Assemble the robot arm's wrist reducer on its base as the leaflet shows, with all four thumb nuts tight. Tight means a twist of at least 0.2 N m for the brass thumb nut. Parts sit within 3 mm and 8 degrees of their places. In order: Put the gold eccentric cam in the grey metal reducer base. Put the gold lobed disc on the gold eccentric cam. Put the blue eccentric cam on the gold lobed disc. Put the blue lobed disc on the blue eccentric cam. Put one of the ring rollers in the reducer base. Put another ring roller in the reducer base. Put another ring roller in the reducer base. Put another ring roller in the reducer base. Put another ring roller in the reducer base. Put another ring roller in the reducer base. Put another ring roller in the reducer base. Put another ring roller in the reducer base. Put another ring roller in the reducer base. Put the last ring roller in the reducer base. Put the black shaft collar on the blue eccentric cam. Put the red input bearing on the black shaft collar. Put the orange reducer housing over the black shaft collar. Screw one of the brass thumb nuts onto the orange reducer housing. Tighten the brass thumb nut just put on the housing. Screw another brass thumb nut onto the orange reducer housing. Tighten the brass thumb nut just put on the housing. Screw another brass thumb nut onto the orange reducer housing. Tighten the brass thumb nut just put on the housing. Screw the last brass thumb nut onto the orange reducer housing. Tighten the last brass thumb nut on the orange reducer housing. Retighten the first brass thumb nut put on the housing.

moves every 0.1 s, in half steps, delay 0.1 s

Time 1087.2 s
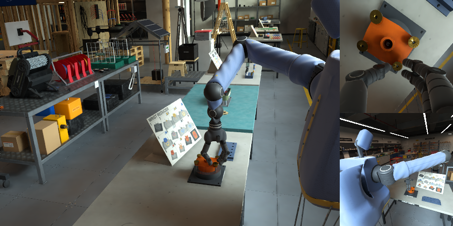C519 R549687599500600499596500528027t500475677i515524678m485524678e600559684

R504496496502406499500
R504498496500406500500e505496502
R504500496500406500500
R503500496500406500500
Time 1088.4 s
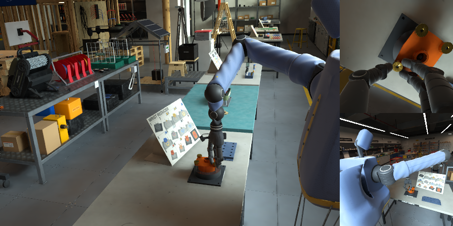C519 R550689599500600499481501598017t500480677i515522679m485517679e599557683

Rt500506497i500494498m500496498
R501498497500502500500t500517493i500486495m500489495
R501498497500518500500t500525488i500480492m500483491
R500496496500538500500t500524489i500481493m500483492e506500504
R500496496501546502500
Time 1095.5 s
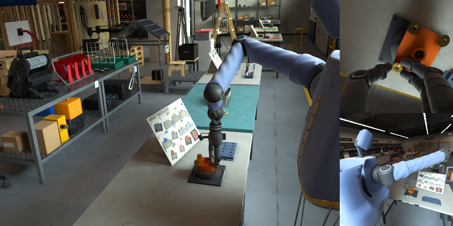C519 R550689599501600500498500600018t500478677i515519678m485519678e598557682

Rt500507498i500496499m500497499
R501498497500504500500t500517493i500489496m500491496
R501498497500516500500t500526488i500482493m500484493
R501498497500530500500t500520491i500486495m500487495e506502504
R501496497500540500500t500522490i500485494m500485494
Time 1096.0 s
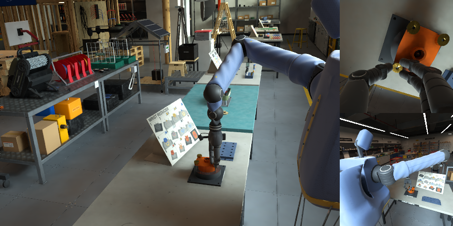C519 R549689599501600500503500600014t500480676i515516678m485518678e598557682

R501496497500538500500t500524489i500484493m500482493
R504496498500524500500t500527487i500483492m500479491
Rt500526488i500484493m500478491
hold
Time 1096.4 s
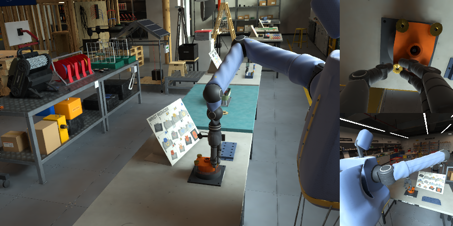C519 R549689599501600500526500597013t500481676i515514677m485519678e598557683

R505496497
Rt500519491i500489495m500483493
Rt500507497i500496498m500494498
Rt500499500i500501500m500501500
Rt500498500i500502500m500502500
Rt500497500i500503500m500503500
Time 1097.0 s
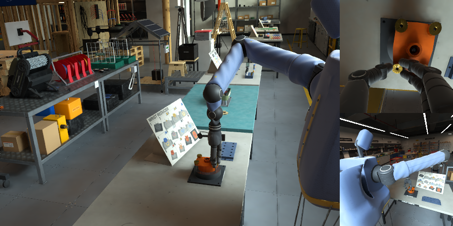C519 R549689599501600500527500596016t500479676i515516677m485521678e598557683

Rt500497500i500503500m500504500
R503498496m500502500
hold
Ri500501500
hold
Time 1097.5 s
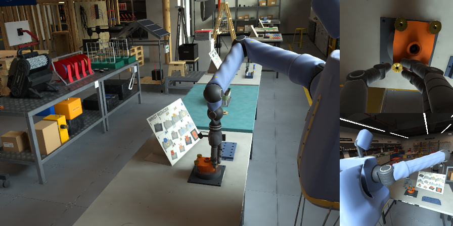C519 R549689599501600500527500596023t500476677i515519677m485524678e598557683

hold
R503494496500474500500i500502500
R504492498500448500500i500503500e508492503
R504496498500438500500t500499500e504492500
R504500498500440500500t500504500i500497501m500496500
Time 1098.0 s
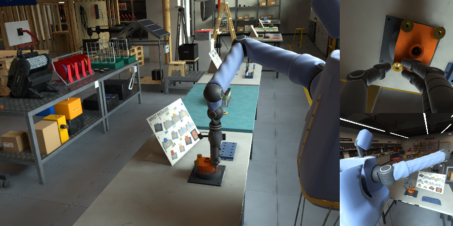C519 R550688599501600500509500600024t500476677i515521677m485524678e598556683

R503502496500462500500t500505500m500495500
R501500497500484500500m500495500
Rt500499500i500494500m500495500
Rt500499500i500499500m500495500
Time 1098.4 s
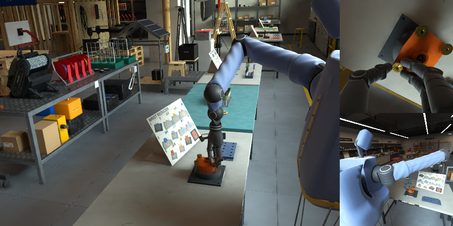C519 R550689599501600500479501598018t500479677i515519679m485520678e598556682

Rm500495500
Rt500506498i500495498m500497499
Rt500515494i500487495m500491496
R503496496501502502500t500520492i500483494m500487494
R503496496501512502500i500485494m500487494
R501496497500524500500i500485494
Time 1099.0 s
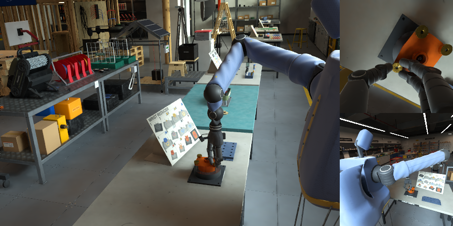C519 R550689599500600500479500598013t500480676i515516678m485516678e598556682

R501496497500528500500m500487495
R501496497500526500500t500520491i500484493m500484493
R501496497500516500500t500523490i500482493m500482493
Rt500525488i500480491m500480491
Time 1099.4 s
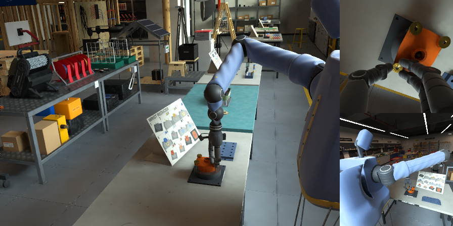C519 R550689599500600500495500600013t500481676i515515678m485517678e598557683

Ri500481492m500479491
hold
R504496498500504500500
R504496498500514500500
R504496498500520500500
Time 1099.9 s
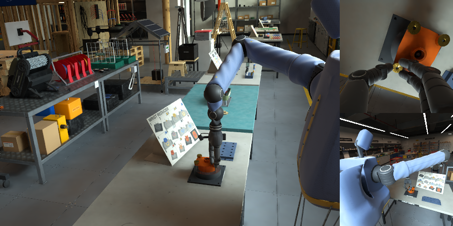C519 R550689599500600500500500600012t500481676i515515678m485517678e598557683

R504496498502516499500e504498503
hold
hold
R504496498500504500500
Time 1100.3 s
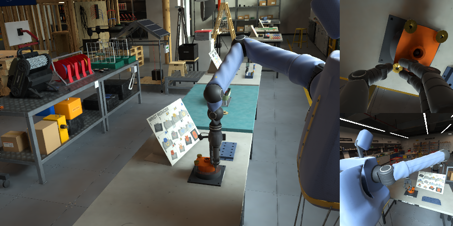C519 R549689599500600500507500600013t500480676i515514678m485517678e598557682

R505496497500512500500
R505496497500520500500
R505496497500516500500
hold
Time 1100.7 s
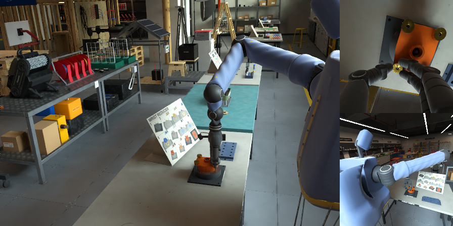C519 R549689599500600500514500599013t500480676i515514677m485518678e598557683

hold
Rt500519492i500488495m500482493
Rt500507498i500496499m500494498
Rt500499500i500501500m500501500
Rt500498500i500502500m500502500
Rt500497500i500503500m500503500
Rt500496500i500504500m500503500
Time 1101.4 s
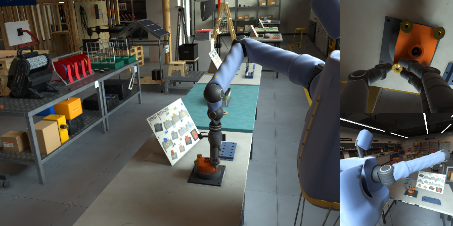C519 R549689599500600500516500599017t500478677i515515678m485520678e598557683

Rt500497499i500503499
R503498496500502500500i500501499
Rt500501500
Ri500500499
